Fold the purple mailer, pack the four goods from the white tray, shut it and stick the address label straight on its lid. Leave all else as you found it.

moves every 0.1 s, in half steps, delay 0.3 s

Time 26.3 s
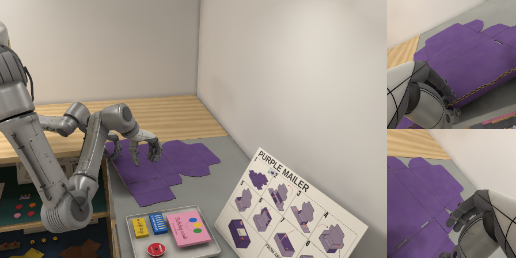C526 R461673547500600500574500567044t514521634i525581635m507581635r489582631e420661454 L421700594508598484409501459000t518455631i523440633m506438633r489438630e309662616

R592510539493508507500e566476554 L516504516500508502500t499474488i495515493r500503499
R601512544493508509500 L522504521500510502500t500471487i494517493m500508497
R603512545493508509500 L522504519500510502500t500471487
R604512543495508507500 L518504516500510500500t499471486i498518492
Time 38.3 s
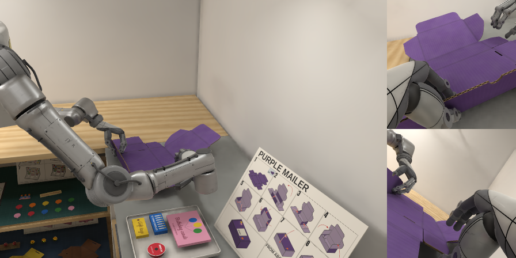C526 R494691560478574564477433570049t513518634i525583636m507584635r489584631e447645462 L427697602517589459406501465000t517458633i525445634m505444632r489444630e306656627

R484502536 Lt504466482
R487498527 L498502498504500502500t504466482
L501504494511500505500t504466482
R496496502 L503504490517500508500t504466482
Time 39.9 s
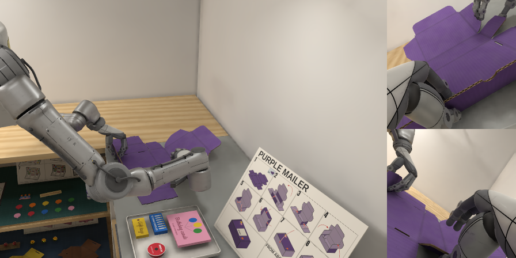C526 R490694569479574563477433571050t513517635i525583636m507584635r489584631e446647469 L427700600507598484406501465000t517458633i522445633m505445632r488445630e315660622

R490466531t500501500i500494500m500495500r500495500 Lt504466483
R486468537t500501500m500495500r500495500 Lt504466483
R483476542t501511499i499495499m500498499r500495500 Lt504466483
R481484544t502525495i499489497m500496498 Lt504466483
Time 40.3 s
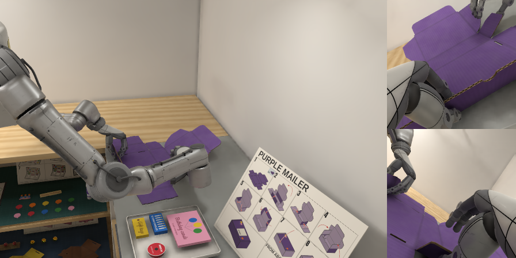C526 R490691571478574563476433571047t513517634i525580636m507581635r489581631e447647469 L427700600507598483406501465000t517458633i522445633m505445632r488445630e315660622

R480496546t503532492i499486496m500494498 Lt504466483
R481506544t501518495i499493498m500497499 Lt504466483
R481516542t498488504i501509503m500502502r500501500 Lt504466483
R483524538t496477507 Lt504466483
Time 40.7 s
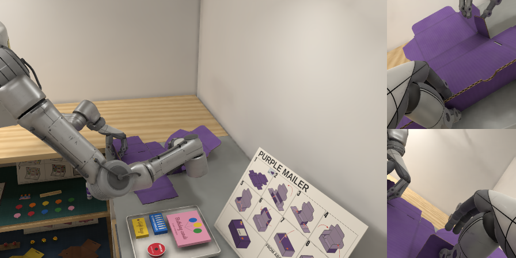C526 R487687579478575563476433571032t515526633i524572634m506576634r489575631e447647472 L427700600507598484406501465000t517458633i522445633m505445632r488445630e315660622

R492514517494500497500t495475506i501509502e507494513 Lt504466483
R503492492487500494500t497484502 Lt504466483
R511482475479500491500 L498518498502500502500t504466483
R511486475475500491500t499496500 Lt504466483
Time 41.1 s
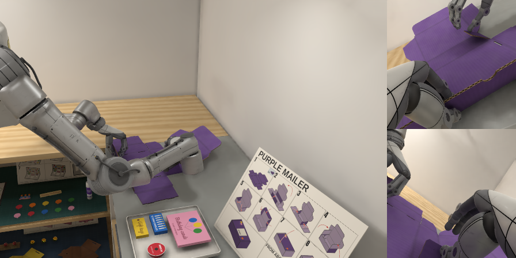C526 R483690589478575563476433571032t515527634i525574636m507576635r489576631e445648479 L427700600507598483406501465000t517458633i522445633m505445632r488445630e315660622

R511492479473500491500t500501500 Lt504466483
R508496483471498492500t501504499 Lt504466483
R510500487470494498500t501507499 Lt504466483
R511502489469492506500t501508499 Lt504466483
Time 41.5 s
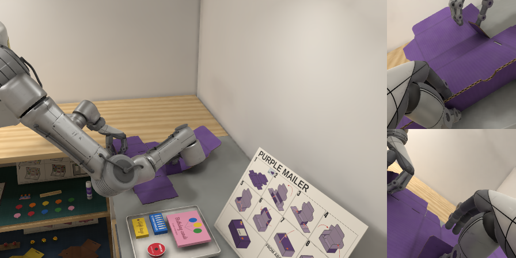C526 R485688584482583552473445579044t513516635i525576635m507576636r489576631e450644474 L427700600507599484406501465000t517458633i522445633m505445632r488445630e315660622

R511506491469490510500 Lt504466483
R511506493469488510500t501504500 Lt504466483
R511506495469488510500 Lt504466483
R511504495467488510500 Lt504466483
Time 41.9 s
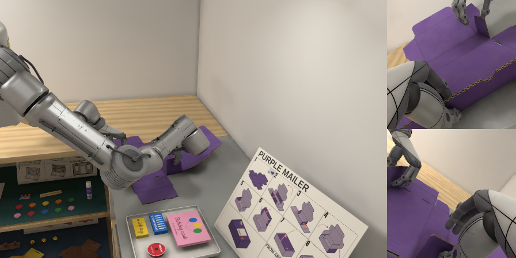C526 R487689580480593530469465588037t514523634i525576635m507576636r489576631e456638474 L427700600507599484406501465000t517458633i522445633m505445632r488445630e315660622

R509506493467488510500 Lt504466483
R511506493469490510500 Lt504466483
R509506493473490509500 Lt504466483
R507504495477492507500 Lt504466483
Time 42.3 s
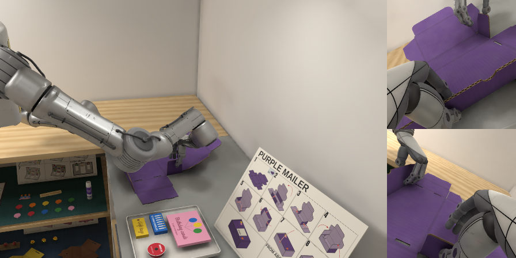C526 R488690578472596509464481591034t514526634i525576635m507576636r489576631e462630485 L427700600507599484406501465000t517458633i522445633m505445632r488445630e315660622

R504502497485496504500 Lt504466483
R502500498492498501500 Lt504466483
Lt504466483
Lt504466483
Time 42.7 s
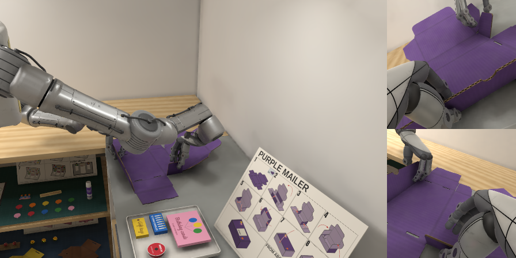C526 R490692576465593487459497591034t514526634i525576635m507576636r489576631e464623499 L427700600507598484406501465000t517458633i522445633m505445632r488445630e315660622

R498500500t500501500m500499500 Lt504466483
R497500506500504500500t501504500i500497500m500496500r500496500 Lt504466483
R499500512496510498500t501506500i500495500m500494500r500495500 Lt504466483
R499498512496510498500m500494500r500495500 Lt504466483
Rt501505500i500495500m500494500r500495500 Lt504466483
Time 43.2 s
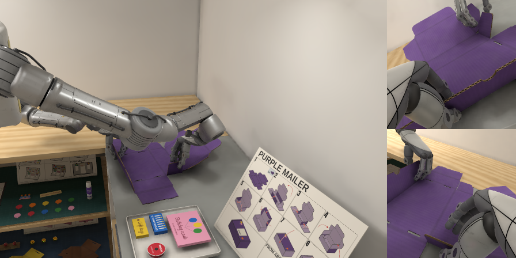C526 R490692576465592485458499591033t514526634i525576635m507576636r489576631e464621502 L427700600507598484406501465000t517458633i522445633m505445632r488445630e315660622

Rt501505500i500495500m500494500r500495500 Lt504466483
R500500500t501505500i500495500m500494500r500495500 Lt504466483
Rt501505500i500495500m500494500r500495500 Lt504466483
Rt501505500i500495500m500494500r500495500 Lt504466483
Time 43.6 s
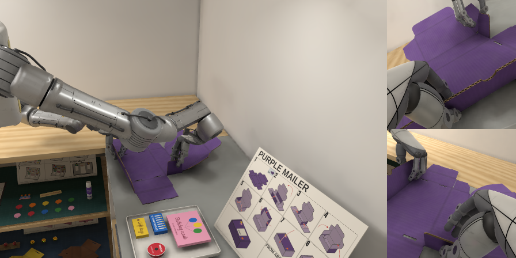C526 R490692578465593485463501593022t515532635i525571635m506569636r489570631e464622501 L427700600507598484406501465000t517458633i522445633m505445632r488445630e315660622

Rt501505500i500495500m500494500r500495500 Lt504466483
Rt501505500i500495500m500494500r500495500 Lt504466483
Rt501505500i500495500r500495500 Lt504466483
Rt500501500i500495500m500499499r500495500 Lt504466483
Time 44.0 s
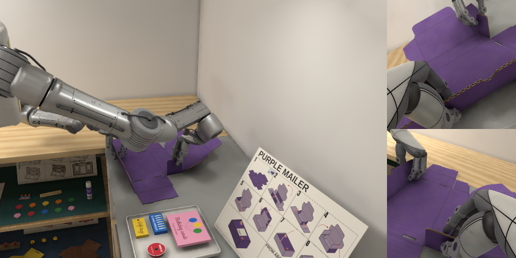C526 R490692578465593485463501593010t516537635i525565635m506562636r489564631e464622501 L427700600507598484406501465000t517458633i522445633m505445632r488445630e315660622

Rt500503499i500499500m500497499r500495500 Lt504466483
Rt501510496i499497498m500495497r500495500 Lt504466483
Rt502518493i498493496m499493497 Lt504466483
Rt502522492i498491496m499492496r500496498 Lt504466483
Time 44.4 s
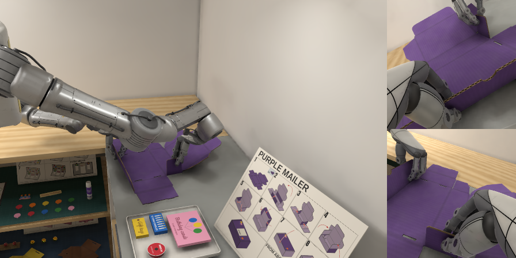C526 R490692578465593485463501593001t517540635i525558636m507557636r489557632e464622501 L427700600507598484406501465000t517458633i522445633m505445632r488445630e315660622

R496498498t502520492r500495498 Lt504466483
R487490492501500494500t502520492 Lt504466483
R475486487503500490500t502519492r500496498 Lt504466483
R468484484505502491500t502519492 Lt504465482
